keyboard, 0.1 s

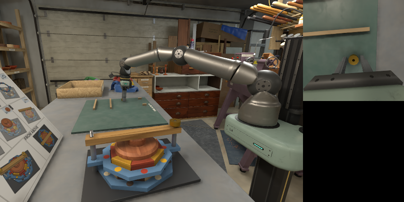R -179 266 1011, -8 100 -3, -27 0 96, 42. Base. Camera 293, 0 27 96, 100 -1 0

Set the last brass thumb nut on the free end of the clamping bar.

-
